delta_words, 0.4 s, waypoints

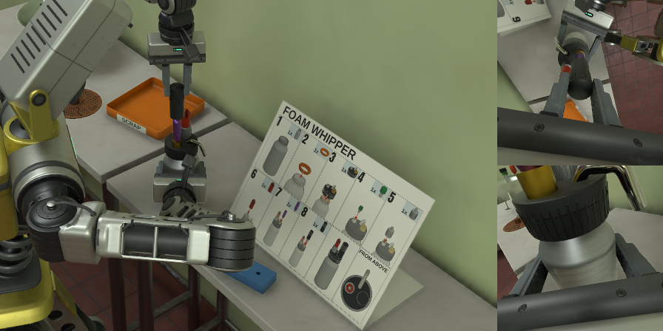R -92 1155 1449, -4 19 98, 100 0 4, 79. L -100 933 1428, 0 100 0, -99 0 -17, 28. Base. Camera 1262, 3 62 78, 100 -5 0

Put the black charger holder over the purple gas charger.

R right 0 close 9 L down 42 close 8 B500500500
